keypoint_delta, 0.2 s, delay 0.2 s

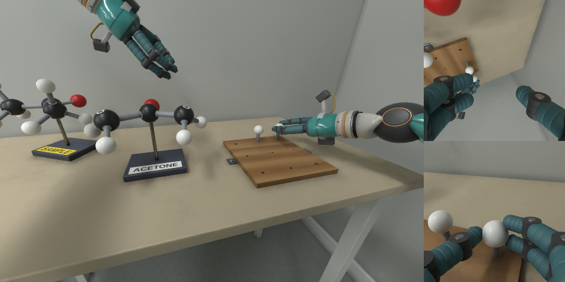R 210 157 457, -54 31 78, 83 0 56, 20, tips 0 -20 145, 12 17 146, -12 18 146. L -103 -15 420, 62 68 39, -14 -40 91, 44, tips 0 31 145, 12 -30 147, -12 -29 147. Base. Head 2 24. Camera 1031, 0 40 91, 100 0 0

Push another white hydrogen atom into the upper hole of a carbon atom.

R499470499510498508484498491t500515495i500489496m500491496 L500500500499498504501502496t500500500i500500500m500500500
